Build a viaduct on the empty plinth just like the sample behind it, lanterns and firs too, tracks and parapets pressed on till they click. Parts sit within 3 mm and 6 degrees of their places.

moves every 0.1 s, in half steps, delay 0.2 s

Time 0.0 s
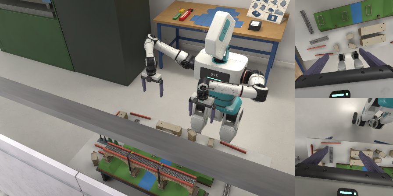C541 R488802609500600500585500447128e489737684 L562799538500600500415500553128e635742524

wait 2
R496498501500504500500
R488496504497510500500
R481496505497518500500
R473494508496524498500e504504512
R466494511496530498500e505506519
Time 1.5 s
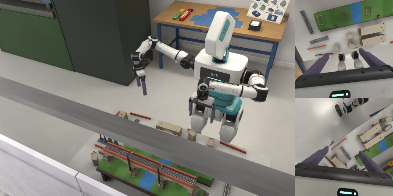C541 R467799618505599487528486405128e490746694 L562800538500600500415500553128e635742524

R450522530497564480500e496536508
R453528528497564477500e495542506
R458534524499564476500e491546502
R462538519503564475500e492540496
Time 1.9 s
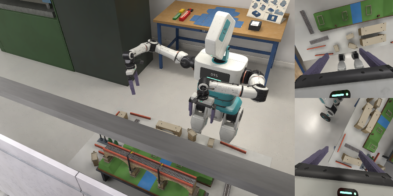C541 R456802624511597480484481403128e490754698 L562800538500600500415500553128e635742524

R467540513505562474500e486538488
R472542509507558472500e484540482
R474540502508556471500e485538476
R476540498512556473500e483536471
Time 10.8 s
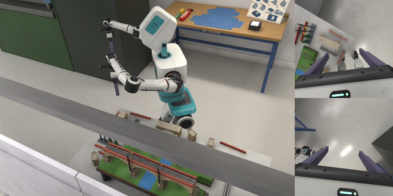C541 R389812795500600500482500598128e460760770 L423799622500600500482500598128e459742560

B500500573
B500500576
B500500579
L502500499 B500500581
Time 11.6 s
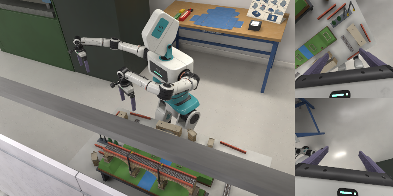C541 R339812715500600500439500579128e414760726 L448800577500600500439500579128e508742538

B500500584
B500500584
B500500584
B500500583
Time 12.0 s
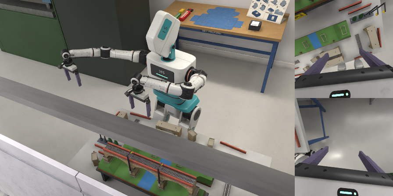C541 R329812670500600500423500563128e398760694 L467800560500600500423500563128e538742537

B500500581
B500500579
B500500577
B500500575
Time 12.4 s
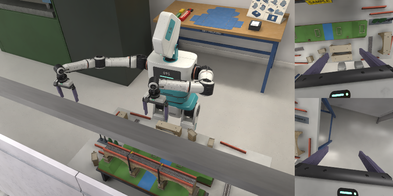C541 R331812619500600500409500542128e392760659 L492800547500600500409500542128e567742543

B500500572
B500500569
B500500566
B500500562
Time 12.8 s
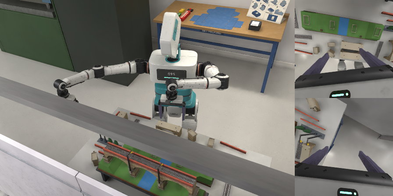C541 R346812569500600500401500517128e394760628 L520800542500600500401500517128e591742554

B500500558
R498500501 B500500554
B500500550
L499500498 B500500545
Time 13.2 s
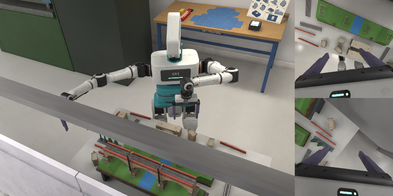C541 R365812536500600500400500498128e401760602 L541800542500600500400500498128e608742568

B500500540
R498500501 L498500501 B500500535
L498500501 B500500530
B500500525
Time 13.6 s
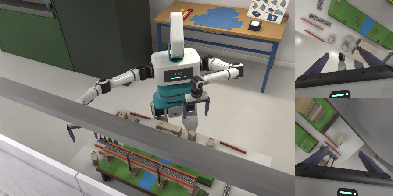C541 R382812515500600500401500485128e409760585 L555799544500600500401500485128e619742580

B500500519
R498500501 B500500514
L497500500 B500500508
R498500501
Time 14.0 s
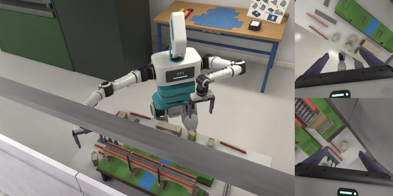C541 R391811506500600500402500478128e414760575 L562800546500600500402500478128e624742587

L500500500
hold
hold
R500504500500500500460 L504500502
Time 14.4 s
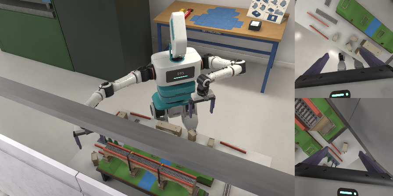C541 R392812504500600500403500477128e415760574 L563799547500600500403500477128e625742589

R496524505500500500460 L526506508
R491546512500502500460 L552510516
R486564515 L575514523
R485576516500502500460 L589518528
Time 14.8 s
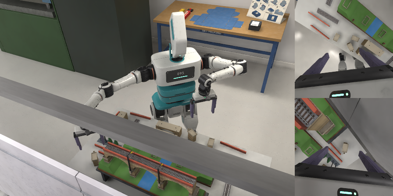C541 R392815505500600500403500477128e414761575 L567800548500600500403500477128e627742590

R486578518499502498460 L595520529e572516556
R486572515499502498461 L595518529
R490562513 L593516530
R493552510500502500500 L593518530
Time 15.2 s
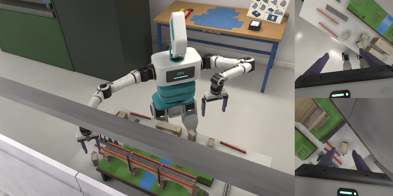C541 R389830508500600500402500479071e410767580 L584804553500600500403500477128e642746600

R495538506 L595518529
R497526502 L593518530
R498514501 L589518528e538518567
L585516526e530514563
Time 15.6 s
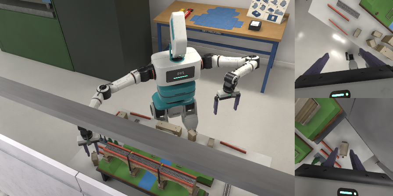C541 R387842511500600500402500480049e408771583 L607808560499600500403499477128e656752614

L575514523
L562512518
L545510513
L530506510
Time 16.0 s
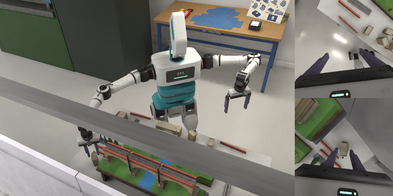C541 R387843511500600500402500480049e408771583 L623811565499600500403499477128e663756628

L515502504
hold
L500500500
hold
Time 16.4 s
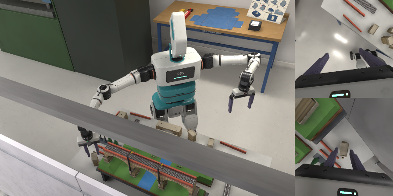C541 R387843511500600500402500480049e408771583 L631813567500600500403500477128e665758633

R500502500
R500516500
R500530500
R498530501
R500522500
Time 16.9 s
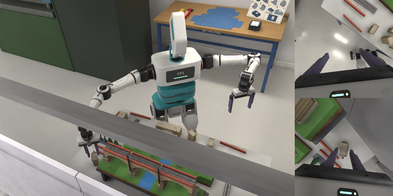C541 R387844511500600500402500480049e408772583 L631813567500600500403500477128e665758633

R500512500
hold
hold
hold
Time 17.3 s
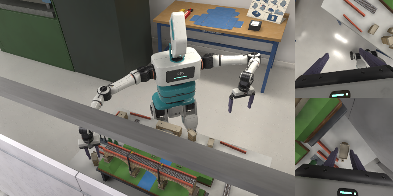C541 R387849511500600500402500480049e409773582 L631813567500600500403500477128e665758633

R500500500500500500482
hold
hold
hold
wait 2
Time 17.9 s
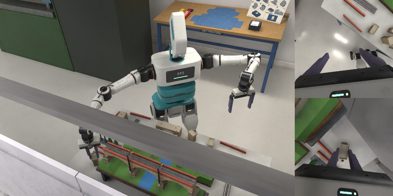C541 R387849511500600500402500480037e409773582 L631813567500600500403500477128e665758633

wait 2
R500468500
R500436500
R500412500
R500400500500500500500
R501394502
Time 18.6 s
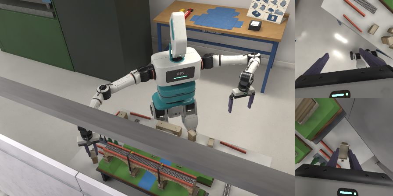C541 R387840511500600500402500480037e408771583 L631813567500600500403500477128e665758633

R502394503500498500500
R514398505501490502500
R530406510501480502500
R555426519500462500500
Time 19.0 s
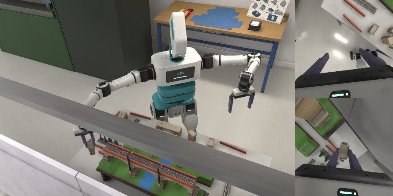C541 R387820511500600499402500479037e408765582 L631813567500600500403500477128e665758633

R573450527502446499500
R584480531502438499500e482500529
R590504532502436499500
R591516534503436498500
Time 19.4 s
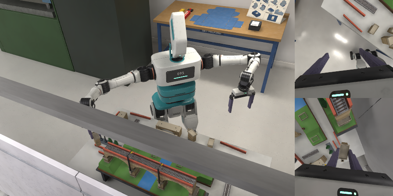C541 R400802515499600499414499448037e407762585 L631813567500600500403500477128e665758633

R591520531503434498500
R593522527502434496500
R594524524500436497500
R593524520502436499500
